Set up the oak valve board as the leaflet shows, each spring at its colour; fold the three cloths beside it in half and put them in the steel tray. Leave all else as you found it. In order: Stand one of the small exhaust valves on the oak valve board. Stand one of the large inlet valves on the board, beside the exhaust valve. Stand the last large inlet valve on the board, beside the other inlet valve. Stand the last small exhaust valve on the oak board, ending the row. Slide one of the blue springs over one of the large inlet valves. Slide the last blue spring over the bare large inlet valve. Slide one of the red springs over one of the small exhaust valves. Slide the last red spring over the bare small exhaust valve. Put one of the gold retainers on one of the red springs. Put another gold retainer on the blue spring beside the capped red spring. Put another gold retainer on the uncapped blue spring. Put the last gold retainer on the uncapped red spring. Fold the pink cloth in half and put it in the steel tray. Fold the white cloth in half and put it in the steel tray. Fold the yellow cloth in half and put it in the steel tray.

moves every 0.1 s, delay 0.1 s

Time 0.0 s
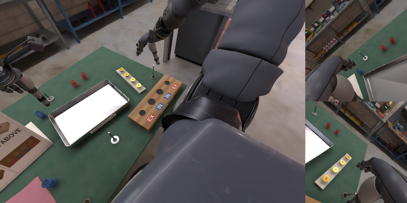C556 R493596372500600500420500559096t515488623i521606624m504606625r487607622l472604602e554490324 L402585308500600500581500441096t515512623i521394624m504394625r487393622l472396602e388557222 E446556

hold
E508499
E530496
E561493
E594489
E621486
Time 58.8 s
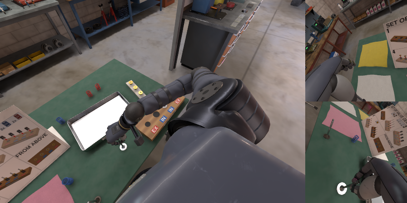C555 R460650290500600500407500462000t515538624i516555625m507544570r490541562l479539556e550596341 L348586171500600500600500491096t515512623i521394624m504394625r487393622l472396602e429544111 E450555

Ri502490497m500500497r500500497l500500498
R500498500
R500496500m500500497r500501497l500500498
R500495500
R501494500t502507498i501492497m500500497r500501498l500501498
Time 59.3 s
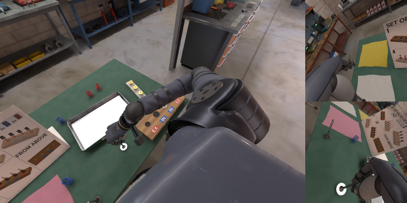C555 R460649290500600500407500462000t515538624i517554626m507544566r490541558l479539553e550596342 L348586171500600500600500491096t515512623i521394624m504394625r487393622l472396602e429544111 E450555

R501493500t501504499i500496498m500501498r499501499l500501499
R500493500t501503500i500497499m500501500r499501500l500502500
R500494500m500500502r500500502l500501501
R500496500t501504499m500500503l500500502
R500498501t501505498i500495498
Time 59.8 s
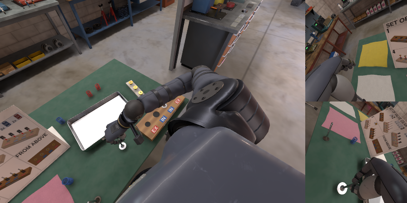C555 R460646290500600500407500462000t515537624i516555626m507544565r490542558l478541553e550595342 L348586171500600500600500491096t515512623i521394624m504394625r487393622l472396602e429544111 E450555

Rt501506498i501494498
Rt501506498i501493497m500500499r500501499l500501499
Rt501507498i501492497m500500498r500501498
R500499500t501509497i501491496m500500497l500501498
R500494500i501491497r499501498
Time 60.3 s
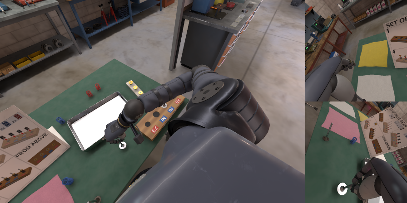C555 R460645290500600500407500462000t515537624i516554625m507544566r490542558l478541553e550594342 L348586171500600500600500491096t515512623i521394624m504394625r487393622l472396602e429544111 E450555

R500488500m500500498l500500498
R502482501
R504480503
R510484509500501501500
R516490515500502501500
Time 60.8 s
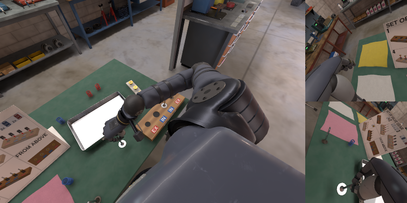C555 R461638291500600500407500463000t515538624i516554625m507545563r489543556l478541551e552590345 L348586171500600500600500491096t515512623i521394624m504394625r487393622l472396602e429544111 E450555

R521495520499502501500
R524499523499502501500
R524500524
R524500524500502501500
R524500523500502501500
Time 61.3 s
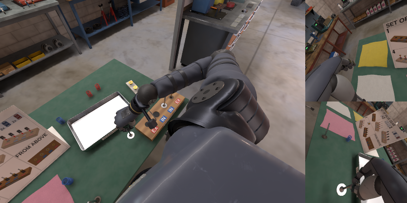C555 R473636303498600500406498466000t515538624i516554625m507545563r489543556l478541551e570573344 L348586171500600500600500491096t515512623i521394624m504394625r487393622l472396602e429544111 E450555

R524500523500502501500
R524500524500502501500
R524500524500502501500
R524500523499502501500
R524501523
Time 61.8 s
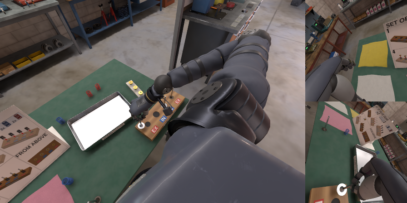C555 R486636315495600500405495470000t515538624i516554625m507545563r489543556l478541551e582554339 L348586171500600500600500491096t515512623i521394624m504394625r487393622l472396602e429544111 E450555

R524501523500501501500
R524500523500502501500
R525500524500502501500e511480487
R523500523500502501500
R519501519
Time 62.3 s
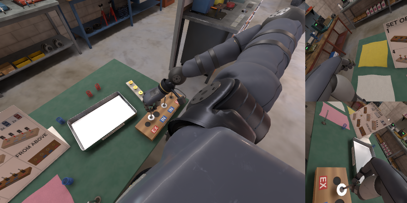C555 R500636329493600499404493473000t515538624i516554625m507545563r489543556l478541551e589541332 L348586171500600500600500491096t515512623i521394624m504394625r487393622l472396602e429544111 E450555

R515503514500501501500
R509506508
R503508503
R500506500
hold
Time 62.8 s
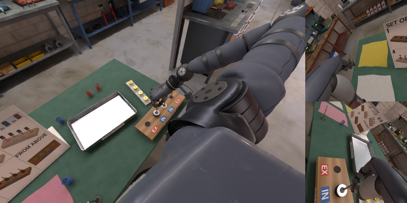C555 R505639334492600499404492475000t515538624i516554625m507545563r489543556l478541551e590541331 L348586171500600500600500491096t515512623i521394624m504394625r487393622l472396602e429544111 E450555

hold
hold
R500500500
R500502500501500500500
R499504499502500500500
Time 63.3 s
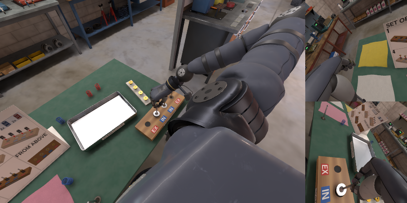C555 R505639334492600500404492474000t515538624i516554625m507545563r489543556l478541551e590542331 L348586171500600500600500491096t515512623i521394624m504394625r487393622l472396602e429544111 E450555

R499504499502500501500
R500503499
R500502500501500500500
R500503500
R500504500
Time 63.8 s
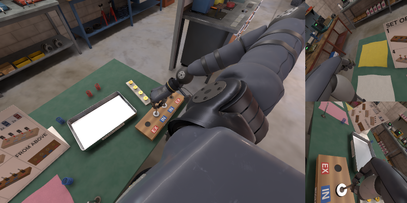C555 R504641334492600502404492474000t515538624i516554625m507545563r489543556l478541551e589542332 L348586171500600500600500491096t515512623i521394624m504394625r487393622l472396602e429544111 E450555

R500504500
R500502500
R500501500
hold
hold
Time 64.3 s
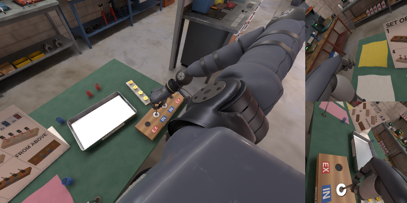C555 R504642334492600502404493474000t515538624i516554625m507545563r489543556l478541551e589543332 L348586171500600500600500491096t515512623i521394624m504394625r487393622l472396602e429544111 E450555

Rt502506498i501493497
Rt500502499i500498499
Rt500499500i500501500
Rt500498500i500502500
Rt500497500i500503500
Rt500496500i499504500
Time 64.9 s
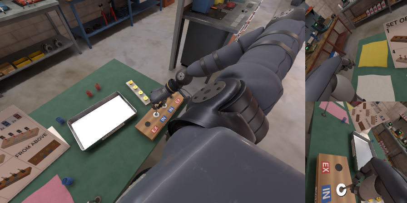C555 R504642334492600502404493474000t515536624i516556625m507545563r489543556l478541551e589543332 L348586171500600500600500491096t515512623i521394624m504394625r487393622l472396602e429544111 E450555

Rt500492500i499510500m500500502r500498504l501499504
Ri499509500m500499507r500500504l500499503
Rm500500506r500498506l501498506
Rm500500503r500500504l500499503
Rm499500502
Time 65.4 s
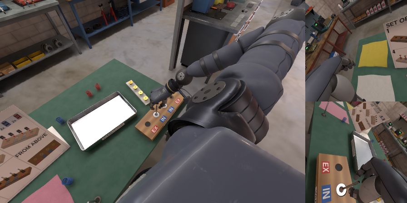C555 R504642334492600502404493474012t515528624i515566625m507544569r490541562l478539556e589543332 L348586171500600500600500491096t515512623i521394624m504394625r487393622l472396602e429544111 E450555

Rm499500502r500500502l501500502
Rl501500502
Rm500500502
Rm500500502r500499501l500500502
R500499500m500500502
R500493500m500500502r500499501
R500485500m500500502
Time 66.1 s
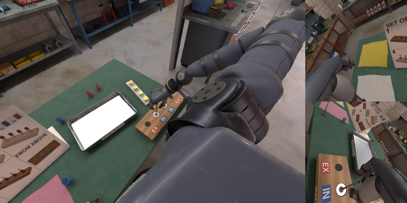C555 R504640334492600502404493474013t515527624i515567625m506543573r490540565l478539560e589542332 L348586171500600500600500491096t515512623i521394624m504394625r487393622l472396602e429544111 E450555

R499477498
R495474495
R485481488499497499500
R474491479499494498500
R467498475499493498500
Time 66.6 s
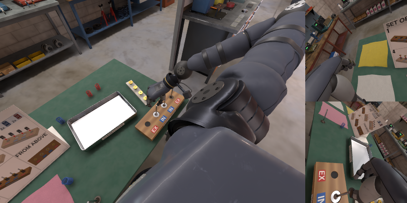C555 R498631328493600501405494470013t515527624i515567625m506543574r490540566l478539560e588539333 L348586171500600500600500491096t515512623i521394624m504394625r487393622l472396602e429544111 E450555

R465501474500493498500
R465502473500493498500
R465502472500494498500
R464501472500494498500
R464501472500493498500
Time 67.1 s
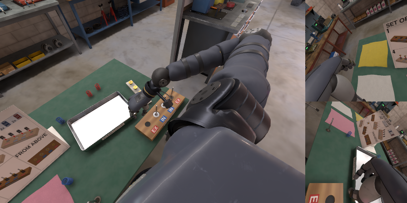C555 R479632313497600500409498458013t515527624i515567625m506543574r490540566l478539560e576564342 L348585171500600500600500491096t515512623i521394624m504394625r487393622l472396602e429544111 E450555

R466502472500493498500
R468502470499493498500
R474501465500492499500
R481501461500491500500
R484501458500491500500e462527498
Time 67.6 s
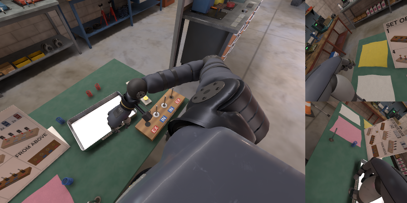C555 R463633293500600500418500443013t515527624i515567625m506543574r490540566l478539560e554588345 L348586171500600500600500491096t515512623i521394624m504394625r487393622l472396602e429544111 E450555

R484501458500491500500
R484501458500491500500
R484502458500491500500
R485501459500491501500
R485501459500491501500
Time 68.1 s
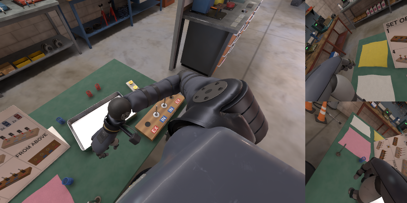C555 R454634270500600500429500430013t515527624i515567625m506543574r490540566l478539560e531602340 L348586171500600500600500491096t515512623i521394624m504394625r487393622l472396602e429544111 E450555

R485501458500491500500
R484501458499491500500
R484501458499491500500
R485501458500491500500
R485501459500491501500
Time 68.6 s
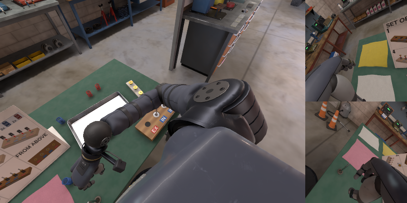C555 R446635249501600500440500420013t515527624i515567625m506543574r490540566l478539560e507610328 L348586171500600500600500491096t515512623i521394624m504394625r487393622l472396602e429544111 E450555

R485502461500491501500
R488505468500493500500
R492509478500495500500
R497512490
R500512498
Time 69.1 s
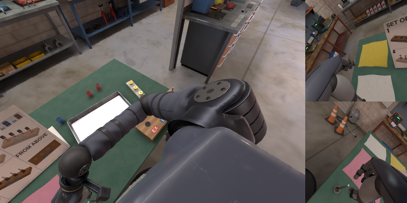C555 R441639234500600501450501413013t515527624i515567625m506543574r490540566l478539560e495613318 L348586171500600500600500491096t515512623i521394624m504394625r487393622l472396602e429544111 E450555

R501508501
hold
hold
hold
R500503500
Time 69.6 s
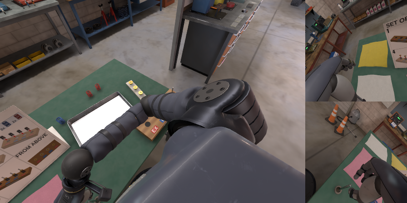C555 R441641234500600500450500413013t515527624i515567625m506543574r490540566l478539560e496613318 L348586171500600500600500491096t515512623i521394624m504394625r487393622l472396602e429544111 E450555

R500507501499500500500
R501510502
R501513501
R500514501
R500514500
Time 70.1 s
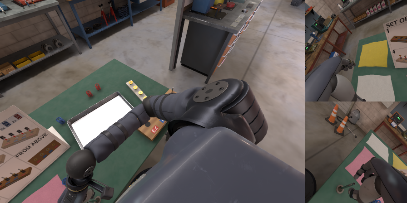C555 R441647235500600499450500413013t515527624i515567625m506543574r490540566l478539560e499615317 L348586171500600500600500491096t515512623i521394624m504394625r487393622l472396602e429544111 E450555

R500511500
R500507500
R500503500
hold
hold
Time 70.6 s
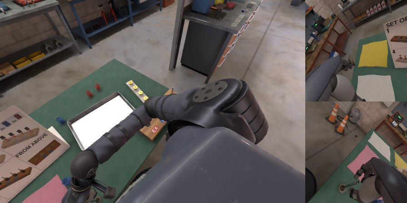C555 R441650234500600499450500413013t515527624i515566625m506543574r490540566l478539560e500616317 L348586171500600500600500491096t515512623i521394624m504394625r487393622l472396602e429544111 E450555

Rt500503500i500496500
hold
Ri500495500
Rt500503500i500495500
Ri501495500
Rt500503501i501495500
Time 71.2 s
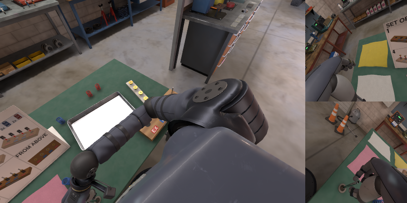C555 R441650234500600499450500413005t515531624i516560625m506544574r490540566l478539560e500616317 L348586171500600500600500491096t515512623i521394624m504394625r487393622l472396602e429544111 E450555

Rt500503501i501495500
Rt500503500i500495500
Rt499505500i500495500
Rt499506500i500495500
Rt500501500i500498500
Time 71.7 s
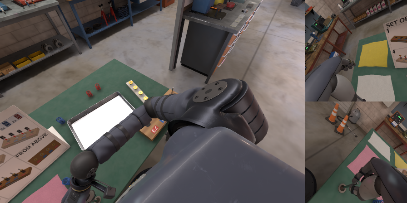C555 R441650234500600499450500413000t515536625i516555626m506544574r490540566l478539560e500616317 L348586171500600500600500491096t515512623i521394624m504394625r487393622l472396602e429544111 E450555

Rt501504498i501493497m500500499l501500499
Rt502509497i502490496m500500497r500500497l501500497
Rt502511496i502491496
Rt501513496i501494497m500500497r500500497
Rt501512496m500500497r500500497l501501497
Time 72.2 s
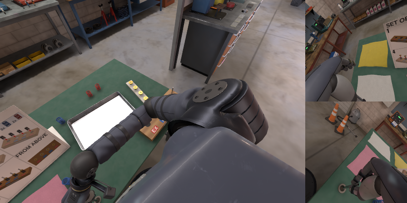C555 R441650234500600499450500413000t515534625i517550625m506544570r490540562l479539556e500616317 L348586171500600500600500491096t515512623i521394624m504394625r487393622l472396602e429544111 E450555

Ri501495497m500500497
Rt502510497i501497498m500500497r500500497
Rt502507498i500500499m500500497r500501497l500500498
Ri499501499r500501498l500501498
Rl500501499
Ri500500499m500500501r500501501l500500501
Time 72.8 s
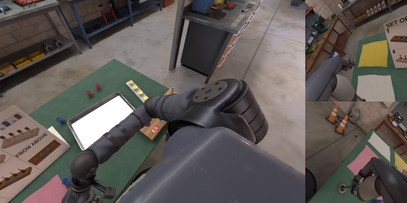C555 R441650234500600499450500413000t515534625i517551625m506544566r490541559l479541553e500616317 L348586171500600500600500491096t515512623i521394624m504394625r487393622l472396602e429544111 E450555

hold
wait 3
R500499500
R500497500
R500494500
R500493500
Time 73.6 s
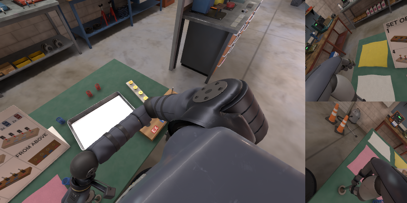C555 R441649234500600499450500413000t515534625i517551625m506544567r490542560l478540554e500615317 L348586171500600500600500491096t515512623i521394624m504394625r487393622l472396602e429544111 E450555

R500493500
R500493500
R500494500
R500496500
hold
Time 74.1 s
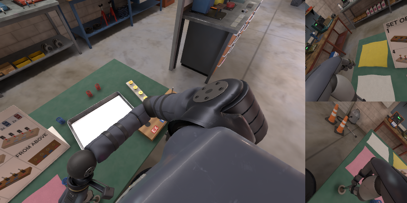C555 R441646234500600500450500413000t515534625i517551625m506544567r490542560l478540554e499615317 L348586171500600500600500491096t515512623i521394624m504394625r487393622l472396602e429544111 E450555

hold
hold
R501504500
R501508500
R501510501
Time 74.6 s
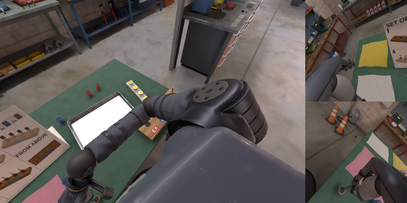C555 R441647234500600499450500413000t515534625i517551625m506544567r490542560l478540554e499615317 L348586171500600500600500491096t515512623i521394624m504394625r487393622l472396602e429544111 E450555

R500509501
R500505500
hold
R500500500
hold
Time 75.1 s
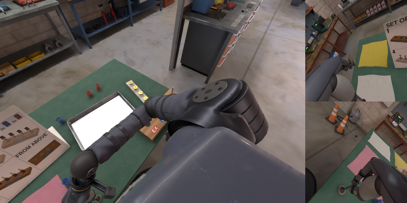C555 R441650234500600499450500413000t515534625i517551625m506544567r490542560l478540554e500616317 L348586171500600500600500491096t515512623i521394624m504394625r487393622l472396602e429544111 E450555

hold
hold
hold
hold
hold
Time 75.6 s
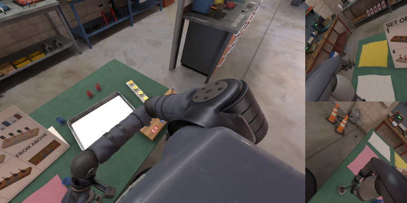C555 R441650235500600499450500413000t515534625i517551625m506544567r490542560l478540554e500616317 L348586171500600500600500491096t515512623i521394624m504394625r487393622l472396602e429544111 E450555

hold
hold
hold
Rt501504499
Rt500499500i500501500
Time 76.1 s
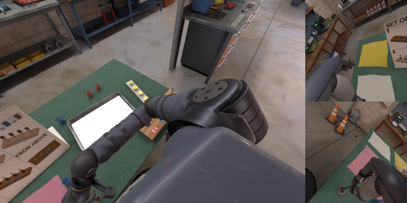C555 R441650235500600499450500413000t515534625i517551625m506544567r490542560l478540554e500616317 L348586171500600500600500491096t515512623i521394624m504394625r487393622l472396602e429544111 E450555

Rt500498500i500502501
Rt500498500i499503501
Rt500497500i499505502
Rt500494500i498512501m500500502r500500502l500500501
Rt500493500i498515500m500500504l500500502
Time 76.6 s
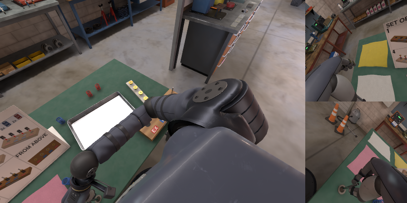C555 R441650235500600499450500413005t515529625i516555626m506544568r490542560l478540554e500616317 L348586171500600500600500491096t515512623i521394624m504394625r487393622l472396602e429544111 E450555

Rt500497500m500500505
Rt500502500m500500502r500500502l500500502
Ri500502499m500500502r500500502
Rm500500502r500500502l500500502
Rr500500502
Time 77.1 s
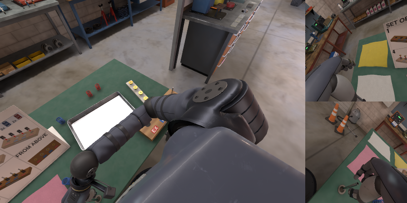C555 R441650235500600499450500413012t515528625i515566626m506544573r490542564l478540558e500616317 L348586171500600500600500491096t515512623i521394624m504394625r487393622l472396602e429544111 E450555

Ri500499500
hold
R500500501r500499501l501499501
R501500503
R502500504r500499501
R502500504
R502500504
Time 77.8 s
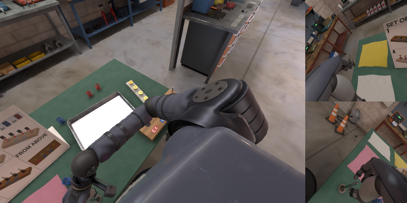C555 R441650236500600499450500413011t515528625i515566626m506544574r490540566l479539559e501615318 L348586171500600500600500491096t515512623i521394624m504394625r487393622l472396602e429544111 E450555

R501500502
hold
hold
R499500499t500506500i501493500
R499500498
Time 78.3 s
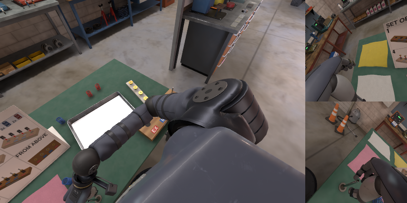C555 R441650236500600499450500413010t515529625i515564626m506544574r490540566l479539559e502615318 L348586171500600500600500491096t515512623i521394624m504394625r487393622l472396602e429544111 E450555

Rt500506500i501493500
Rt500506500i501493500
Rt500506500i500494500
Rt500506499i501493499
Rt500503499i500495499
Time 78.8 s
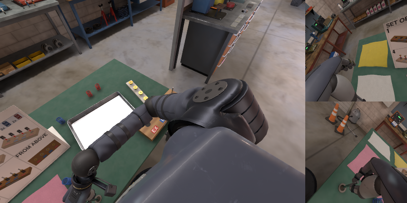C555 R441650236500600499450500413000t515537625i516556627m506544574r490540566l479539559e501615318 L348586171500600500600500491096t515512623i521394624m504394625r487393622l472396602e429544111 E450555

Rt501507497i502491497m500500499r500500499l500500499
Rt501511496i502487495m500500497r500500497l500500497
Rt501512496l501500497
Ri501490496m500500497r500500497
Rt501510497i501491497m500500497r500500497l501501498
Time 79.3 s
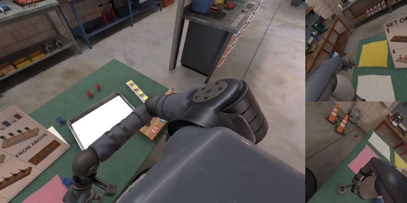C555 R441650236500600499450500413000t514537625i516554626m506544571r490540563l479539556e501615318 L348586171500600500600500491096t515512623i521394624m504394625r487393622l472396602e429544111 E450555

Rt501507498i501494498m500500497l500500498
Rt502506498i501495498m500500497r500500497l500500498
Rr500501498l500501499
hold
Rr499501500
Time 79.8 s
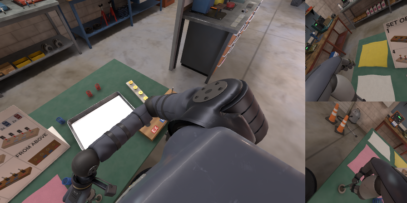C555 R441650236500600499450500413000t515537624i516555626m506544567r490541559l479540554e501615318 L348586171500600500600500491096t515512623i521394624m504394625r487393622l472396602e429544111 E450555

R500498500
R500497500
R500496500
R500496500
R501495500
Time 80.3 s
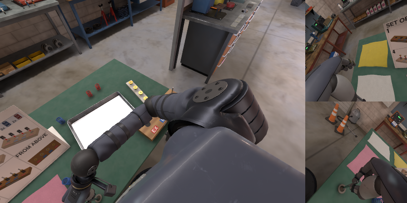C555 R441649236500600500450500413000t515537624i516555626m506544567r490541560l479541554e501615318 L348586171500600500600500491096t515512623i521394624m504394625r487393622l472396602e429544111 E450555

R501495500
R500496500
R500497500
hold
hold
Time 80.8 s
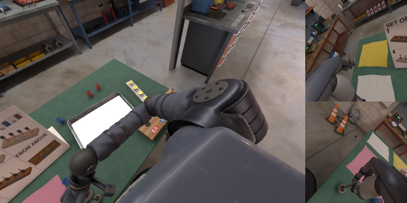C555 R441647236500600499450500413000t515537624i516555626m506544567r490541560l479541554e500615318 L348586171500600500600500491096t515512623i521394624m504394625r487393622l472396602e429544111 E450555

hold
hold
hold
R502500504500501500500
R504499509500502500500
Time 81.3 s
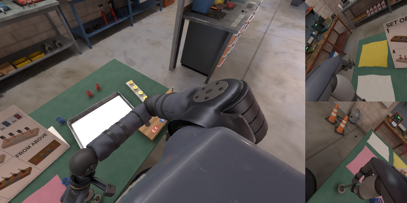C555 R441647236500600500449500414000t515537624i516555626m506544567r490541560l479541554e501615319 L348586171500600500600500491096t515512623i521394624m504394625r487393622l472396602e429544111 E450555

R506498515500503500500
R507497520500504500500
R508497523500505500500
R509497525500505500500
R509498525500505500500
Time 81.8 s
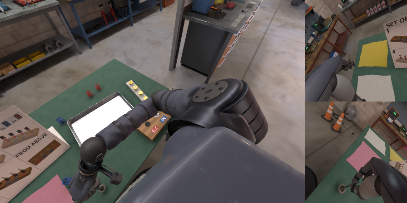C555 R445646247500600499443500418000t515537624i516555626m506544567r490541560l479541554e510613326 L348586171500600500600500491096t515512623i521394624m504394625r487393622l472396602e429544111 E450555

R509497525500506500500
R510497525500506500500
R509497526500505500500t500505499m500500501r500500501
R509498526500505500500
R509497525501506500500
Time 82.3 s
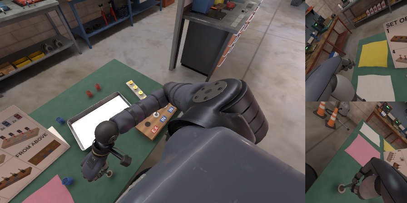C555 R450644261499600499435499424000t515537625i516555626m506544568r490541560l479541554e523608334 L348586171500600500600500491096t515512623i521394624m504394625r487393622l472396602e429544111 E450555

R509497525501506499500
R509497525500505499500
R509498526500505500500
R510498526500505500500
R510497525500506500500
